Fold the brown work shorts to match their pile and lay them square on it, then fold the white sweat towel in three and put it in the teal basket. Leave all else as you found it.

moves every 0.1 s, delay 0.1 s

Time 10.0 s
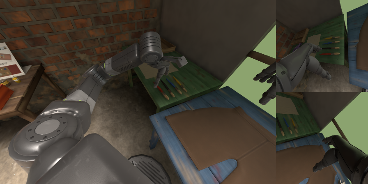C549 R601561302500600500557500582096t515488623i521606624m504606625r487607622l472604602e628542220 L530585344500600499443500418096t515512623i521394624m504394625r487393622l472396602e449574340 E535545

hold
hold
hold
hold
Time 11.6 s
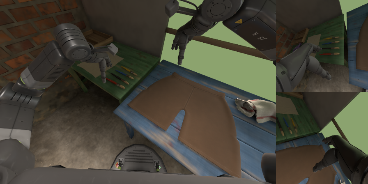C554 R537559348500600500497500600096t515488623i521606624m504606625r487607622l472604602e608540298 L456583338500600500503500400096t515512623i521394624m504394625r487393622l472396602e393573287 E498549

E420510
hold
hold
hold
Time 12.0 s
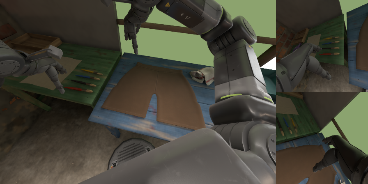C556 R497559353500600500464500593096t515488623i521606624m504606625r487607622l472604602e579540329 L423582317500600500536500407096t515512623i521394624m504394625r487393622l472396602e380572247 E479552

hold
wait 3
L503502499500504500500i500501500m500501500r500501500
L505505499500508500500i500501500m500501500r500502500l500501501
L507507499500510500500t500494502i500503501m500502500
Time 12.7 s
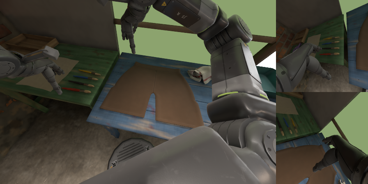C556 R495559353500600500463500593096t515488623i521606624m504606625r487607622l472604602e578540330 L422583316500600500534499406096t515512623i521395624m504394625r488394622l472396602e380573245 E478552

L507506499500511500500t500498501i500501501m500502500r500502500l500501501
L507506499500511500500r500501500
L507507499501512500500t499500500i500501500m500502500r500501500l500501501
L507508499501512500500t500499500r500501500
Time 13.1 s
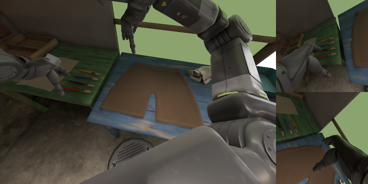C556 R495559353500600500463500593096t515488623i521606624m504606625r487607622l472604602e578540330 L425586316500600499519499402096t515510624i521398625m504396625r488396622l472398603e379575243 E478552

L508508499500513500500t500498501i500499500m500502500r500502500l500501501
L509509499500514500500t500496501
L509510499500515500500t500491502i500501500m500502500r500502500l500502501
L509510498500515500500t500499500i500501500m500502500r500502500
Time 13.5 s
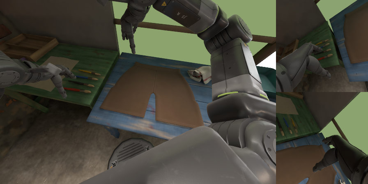C556 R495559353500600500463500593096t515488623i521606624m504606625r487607622l472604602e578540330 L428590316500600500500500400092t515506625i521399626m504398625r488398622l472400605e379577240 E478552

L509510498500516500500t500495501i500502500m500503500r500503500l500501500
L510511499500517500500t500503499i500500499
L511512499500518500500t500497500i500502500r500503500l499500500
L512512499500518499500t500485501i500507501m500505500l499498499
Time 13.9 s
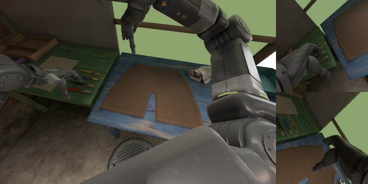C556 R495559353500600500463500593096t515488623i521606624m504606625r487607622l472604602e578540330 L431594316500600499481499402086t515502626i521401626m504401625r488401622l473404606e379579239 E478552

L512513499501519499500t500499499i500503500m500504500r500503500l499499500
L512513499501520500500t500498500i500502500m500502500
L512513499500520500500t500492500i500506500m500504500r500503500l500501500
L512514499500520500500t500504499i500499499m500501500l500501500
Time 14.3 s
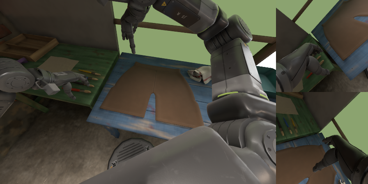C556 R495559353500600500463500593096t515488623i521606624m504606625r487607622l472604602e578540330 L436600316500600500452500412076t515497625i521406626m504405625r488404621l472404607e380582238 E478552

L513514499500521500500t500496500i500502500m500503500r500503500l500502501
L513514499500521500500t500506498i500499499
L513514499500521500500t500498500i500503500r500503500l500503501
L512514499500521500500t501487500i500508501m500505500
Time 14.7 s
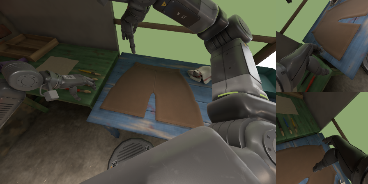C556 R495559353500600500463500593096t515488623i521606624m504606625r487607622l472604602e578540330 L441606316500600499429500429072t515495625i521409625m504408625r488407621l472406608e382585241 E478552

L513514499501521500500t500499500i500503500m500503500r500503500l500502501
L512513499501520500500t500497500i500503500
L512513498500519500500t499505499i500498499m500502500r500502500l500503501
L511512499500519500500t500500499i500499500m500501500r500502500
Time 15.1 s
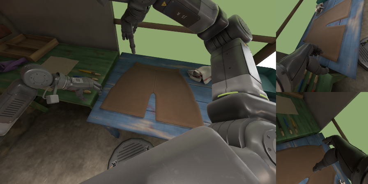C556 R495559353500600500463500593096t515488623i521606624m504606625r487607622l472604602e578540330 L446612316500600500412500453063t515490625i521414626m504412625r488410621l472409609e386588245 E478552

L511512499500519500500t500495500i500502500m500502500r500503500l500502500
L510511499500518500500t500499500i500501500m500501500
L510511499500516500500t500494500i500504500m500503500r500503500l500502500
L510510499500515500500t500502500i500501500
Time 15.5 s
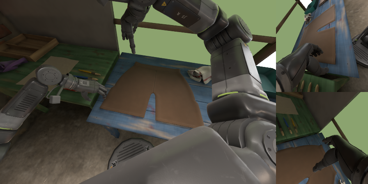C556 R495559353500600500463500593096t515488623i521606624m504606625r487607622l472604602e578540330 L450617315500600500403500474059t515488625i521414626m504413625r488413621l472412609e389589248 E478552

L509510499500515500500t500497500i500501500m500501500r500503500l500502500
L508509499500514500500t500502500i500501500m500502500
L508508499501513500500t500501500i500502500m500503500l500501500
L508508498500513500500t500497500m500501500l500501500
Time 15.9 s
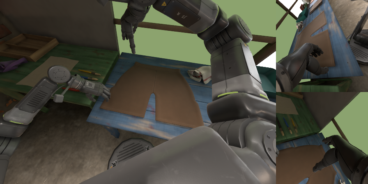C556 R495559352500600500463500593096t515488623i521606624m504606625r487607622l472604602e578540330 L454621315500600500400500495056t515487625i521416626m504416625r488416621l472414609e392591253 E478552

L508508499500512500500t500499500i500502500m500502500r500502500l500502500
L507507499500511500500t500497500i500502500
L506507499500511500500t500492499i500505500m500503500l500501500
L506506499500511500500t500499500i500501500m500501500l500501500
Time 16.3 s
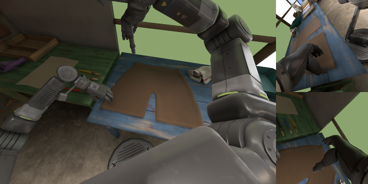C556 R495559352500600500463500593096t515488623i521606624m504606625r487607622l472604602e578540330 L457625315500600500401500513052t515485625i521419626m504418625r488418621l472417609e397592257 E478552

L506506499500510500500t500503500
hold
hold
L500499499
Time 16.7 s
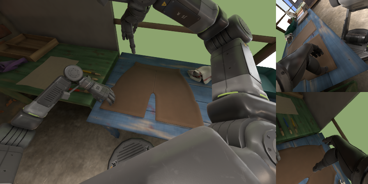C556 R495559352500600500463500593096t515488623i521606624m504606625r487607622l472604602e578540330 L459627315500600499403500524052t515486624i521420626m504419625r488418621l472417609e399592259 E478552

L500499499501500500500
hold
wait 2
R498500497499500501500
R495502494496500503500
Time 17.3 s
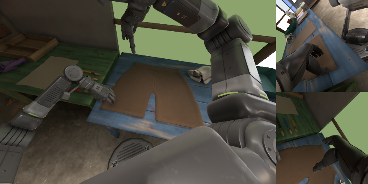C556 R495559352500600500463500593096t515488623i521606624m504606625r487607622l472604602e578540330 L459627315500600500403500524052t515486624i521420626m504419625r488418621l472417609e399592259 E478552

R492504491493500505500
R489506488490500508500
R486508484487500510500
R483508480483501512500e501510501
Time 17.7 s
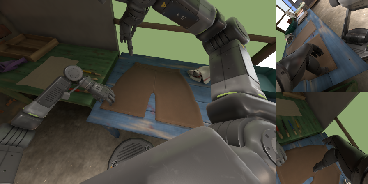C556 R491561348492599489463507592096t515488623i521606624m504606625r487607622l472604602e578543330 L459627315500600500403500524052t515486624i521420626m504419625r488418621l472417609e399592259 E478552

R481507476479501514500e500512501
R480504473476502516500e500515501
R478500470473503517500e501517501
R477496467468505518500e501518501 Le499497501
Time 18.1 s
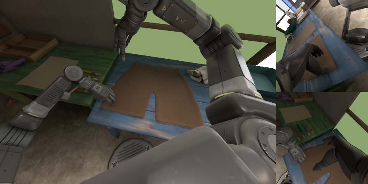C556 R483563338472588461461527588096t515488623i521606624m504606625r487607622l472604602e578548331 L459627315500600500403500524052t515486624i521420626m504419625r488418621l472417609e399592259 E478552

R478490467464506518500e501520500
R480483469460507518500e502523499
R481476472456508518500e500525499
R484468477452509518500e503527497
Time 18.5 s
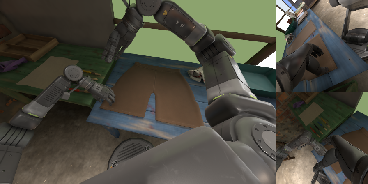C556 R474559325452555432458554573096t515488623i521606624m504606625r487607622l472604602e578555331 L459627315500600500403500524052t515486624i521420626m504419625r488418621l472417609e398592259 E478552

R488462485448510517500e503528496
R494456496444510515500e504528495
R499454507440509513500e504529494
R504454521436508512500e504530492
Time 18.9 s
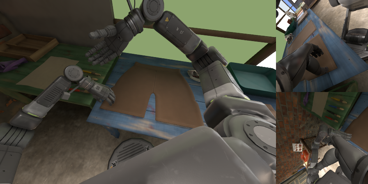C556 R468539320435478427448582522096t515488623i521606624m504606625r487607622l472604602e580568329 L459627315500600500403500524052t515486624i521420626m504419625r488418621l472417609e398592259 E478552

R510458535434507512500e505530490
R515465549431506511500e506530489
R519475561431504511500e505528489
R521487572431503511500e504525489
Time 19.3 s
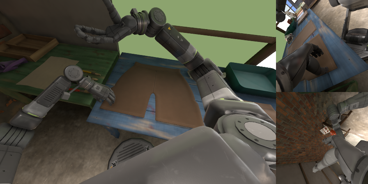C556 R473521337439423483435561456096t515488623i521606624m504606625r487607622l472604602e582579325 L459627315500600500403500524052t515486624i521420626m504419625r488418621l472417609e398592259 E478552

R521502581432502511500e502522490
R519518586434503511500e500517492
R516533589437506509500e498512495
R512547588441508507500e496507498
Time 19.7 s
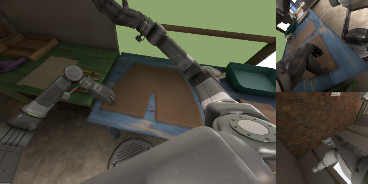C556 R480522369450429550429502430096t515488623i521606624m504606625r487607622l472604602e583585322 L459627315500600500403500524052t515486624i521420626m504419625r488418621l472417609e398592259 E478552

R509561583444510504500e493502502
R507572577447512499500e491497505
R507578566451513495500e489492508
R508581555454513492500e488489509
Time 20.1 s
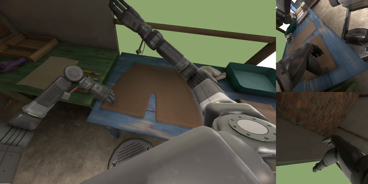C556 R486552408464494593421448466096t515488623i521606624m504606625r487607622l472604602e580585323 L459627315500600500403500524052t515486624i521420626m504419625r488418621l472417609e398592259 E478552

R510579541458512489500e487486510
R513575528460510487500e487484510
R517568518463509487500
R519560508465508489500
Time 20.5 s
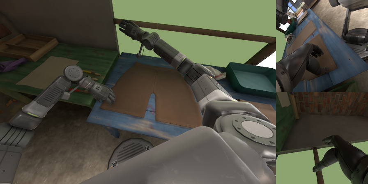C556 R491587424482552584412453510096t515488623i521606624m504606625r487607622l472604602e575579327 L459627315500600500403500524052t515486624i521420626m504419625r488418621l472417609e398592259 E478552

R521552501467506490500e489483508
R521542495470505491500e490483508
R520532491473504493500e491483507
R518525488475504494500e490486506
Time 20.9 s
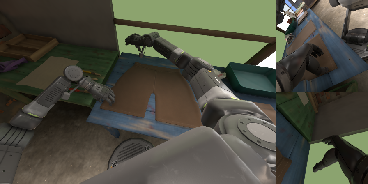C556 R499607424496582557409473532096t515488623i521606624m504606625r487607622l472604602e572574329 L459627315500600500403500524052t515486624i521420626m504419625r488418621l472417609e398592259 E478552

R516517487478503496500e491487505
R514512486481502497500e492489504
R512506487484502498500e494491503
R510503489486501499500e493491503
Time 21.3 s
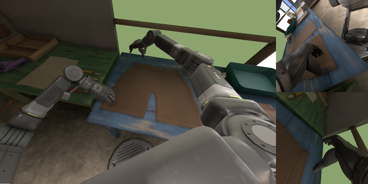C556 R506616418503596529410490542096t515488623i521606624m504606625r487607622l472604602e569569331 L459627315500600500403500524052t515486624i521420626m504419625r488418621l472417609e398592259 E478552

R508502490489501499500e494492503
R506499492492501499500e496493502
R504499493494500500500e496496501
R502498496496500500500
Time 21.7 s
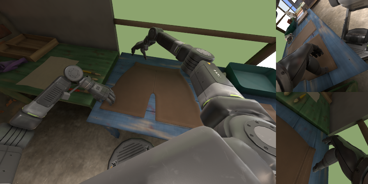C556 R510618414505599513410499544096t515488623i521606624m504606625r487607622l472604602e568566332 L459627315500600500403500524052t515486624i521420626m504419625r488418621l472417609e398592259 E478552

R501498498
hold
hold
hold
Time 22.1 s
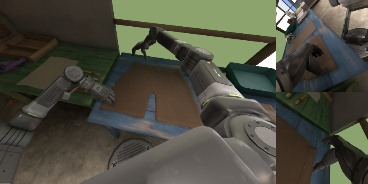C556 R510618413505599509410500544096t515488623i521606624m504606625r487607622l472604602e567565332 L459628315500600500403500524052t515486624i521420626m504419625r488418621l472417609e398592259 E478552

hold
hold
R499497497
hold
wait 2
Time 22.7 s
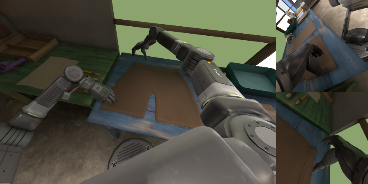C556 R510618413505599509410500544096t515488623i521606624m504606625r487607622l472604602e568565332 L459627315500600500403500524052t515486624i521420626m504419625r488418621l472417609e398592259 E478552

R500500499t500501501i500499501m500498500r500498500l500499501 L500500499
R499503499t500505502i500497501r500496500l500497502 L500501499
R499505498t500521504i500488503m500492500 L500502499
R499505498t500505501i500495501m500497500l500499500 L499503498
R499505498t500499500i500499500m500501500r500496500l500497501 L499503498
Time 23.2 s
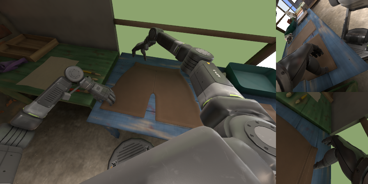C556 R510619412505599509410500544084t515500626i521598626m504601625r488603622l472602604e568566332 L459628315500600500403500524052t515486624i521420626m504419625r488418621l472417609e398592259 E478552

R499506499t500501500i500500499m500499500r500493500l500496502 L499503498
R498507499t500498499i500500499r500499500l500498501 L500504499
R499508499t500501499i500497500m500493500r500496500l500498501 L500504499
R499509498t500500499i500496500r500495500l500497501 L500504499
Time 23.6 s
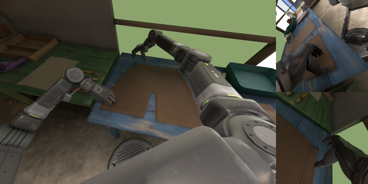C556 R510623413505599509410500544085t515498625i521597625m504599625r488598622l473595607e566568332 L459630315500600500403500524052t515486624i521420626m504419625r488418621l472417609e399593258 E478552

R499509498t500505499i500495500m500493500r500493500l500496502 L500504499
R498509498t500504500m500495500r500495500 L500505498
R498509499t500504500i500496500m500495500r500495500l500495501 L500504498
R498508499t500505500i500496500m500495500r500495500 L499504498
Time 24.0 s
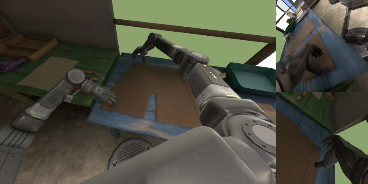C556 R509627412505599509410500544075t515502624i521592626m504592625r488591622l473591608e566569331 L459632315500600500403500524052t515486624i521420626m504419625r488418621l472417609e399594258 E478552

R499507499i500496500m500495500r500495500l500495500 L499503499
R499506498t500504500i500496500m500495500r500495500l500497500 L499503499
R499505498t500505500i500496500m500495500r500495500l500496500 L500503499500501500500
R499505498i500496500m500495500r500496500
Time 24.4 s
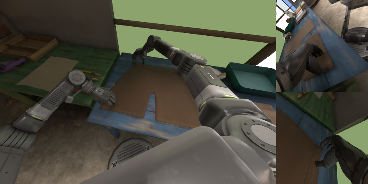C556 R509630412505599509410500544064t515507624i521587626m504586625r488585622l473585609e564571331 L458634315500600500403500524052t515486624i521420626m504419625r488418621l472417609e399594258 E478552

R499504499t500504500i500496500m500496500r500497500 L500502499
Ri500499500m500499500
R500499499t500512499i500494499m500497499
Rt500501500i500498500m500499500
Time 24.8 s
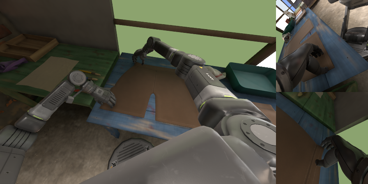C556 R509632412505599509410500544055t515512624i521583626m504581625r488581622l473583609e563572331 L459635315500600500403500525052t515486624i521420626m504419625r488418621l472417609e399595258 E478552

Rt500506500i500496500m500497500
Rt500496500i500501500m500500501
Rm500501500
Rm500501500
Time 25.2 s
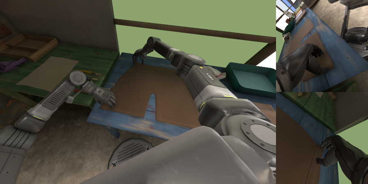C556 R509632412505599509410500544049t515516624i521580625m504579625r488581622l473583609e563572331 L459635315500600500403500525052t515486624i521420626m504419625r488418621l472417609e399595258 E478552

L499498498
hold
hold
hold
hold
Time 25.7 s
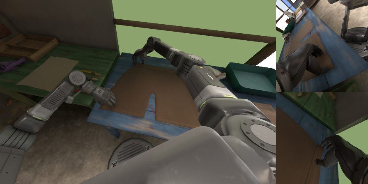C556 R509632413505599509410500544052t515513624i521581625m504580625r488581622l473583609e563572331 L458635314500600500403500525052t515486624i521420626m504419625r488418621l472417609e399595257 E478552

L500500499
L500502499
L500503499
L500503499
L500502499
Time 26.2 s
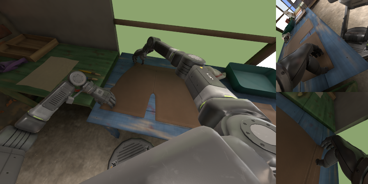C556 R509632413505599509410500544052t515513624i521581625m504580625r488581622l473583609e563572331 L458636314500600500403500525052t515486624i521420626m504419625r488418621l472417609e399595257 E478552

L500502498
L500503499
L500503499
L500503499
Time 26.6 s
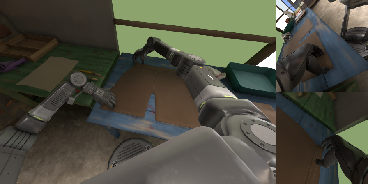C556 R509632413505599509410500544052t515513624i521581625m504580625r488581622l473583609e563572331 L459637315500600500403500525052t515487624i521420625m504420625r488418621l472417609e399596257 E478552

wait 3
Li501500500m499500501
hold
hold
Lt500496500i500502500m500501500r499505500l500505500
L500502499t500489499i500505500m500503500r499507500l500506500
L500502498499500500500t501478496i500511499m500506499r500506500
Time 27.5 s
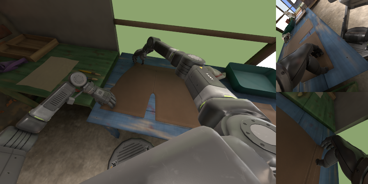C556 R509632413505599509410500544052t515513624i521581625m504580625r488581622l473583609e563572331 L459637315501600500403501525047t515484624i521421625m504421625r487423622l472422609e400596257 E478552

L501502498t503468491i500518497m500510498r500505500l500504500
Lt503473491i500518496m500511498r500505500l500505500
L500502499t501489497i500512498r500507500l500507500
L500501499t499500501i500505499m500503500r500505500
